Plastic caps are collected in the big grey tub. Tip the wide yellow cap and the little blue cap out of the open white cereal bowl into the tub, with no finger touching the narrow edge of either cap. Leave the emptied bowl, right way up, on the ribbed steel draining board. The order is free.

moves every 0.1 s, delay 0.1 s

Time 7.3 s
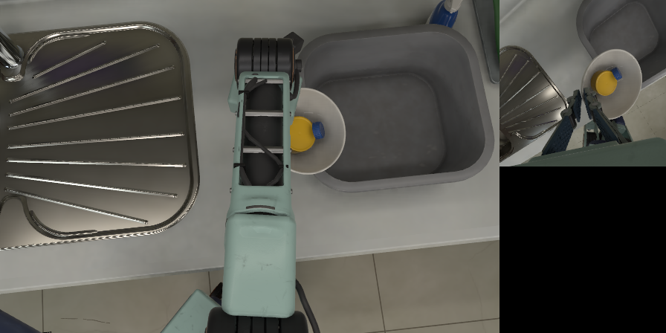C577 R512733323500599511597503476009e504634233

R539490519509499515500
R536493517509499515500
R535497516508499516500
R534501515508499516500
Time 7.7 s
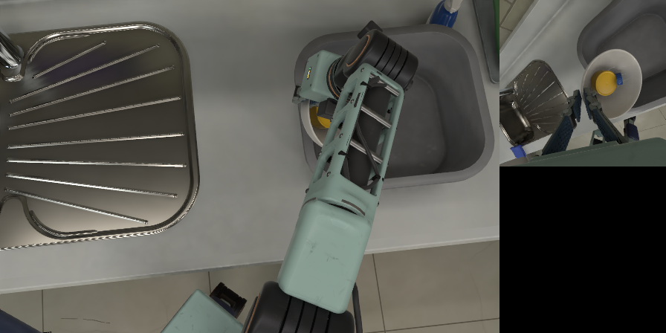C577 R529729331475594524593530480009e513636237

R533505513509499516500
R531508510509499516500
R529509509508499516500
R526510508508499517500
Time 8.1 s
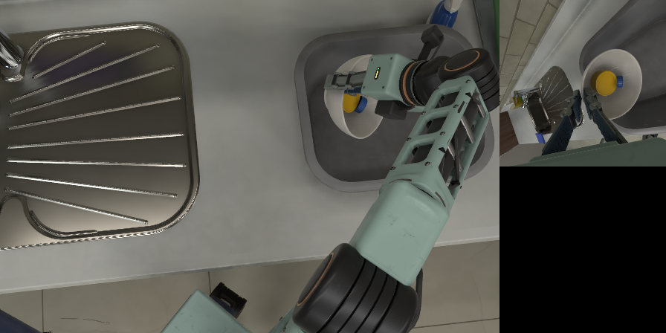C577 R543731337452581534583555488009e529643246

R523509506508499517500
R519506502508500517500
R516504499508500517500
R512501497508500517500
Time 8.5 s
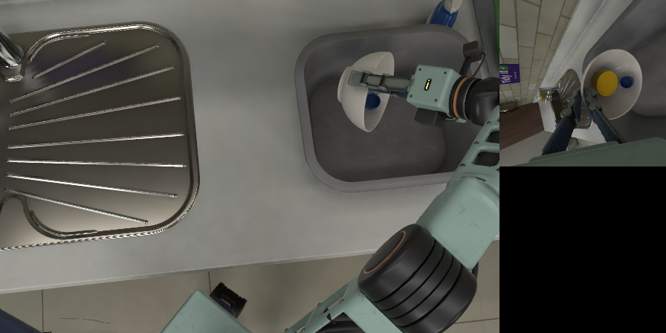C577 R553735339432561542566575497009e547655251

R511499496508500517500
R510498495507500517500
R510497495507500517500
R509498496507500516500
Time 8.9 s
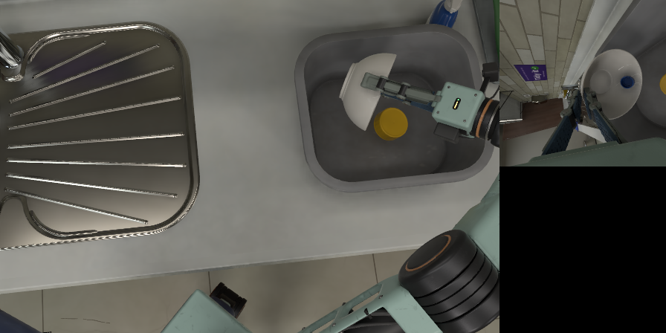C577 R558735338420536547544589506009e560666251

R509499496507500515500
R508499496507500514500
R508499496506501513500
R506500497504501511500
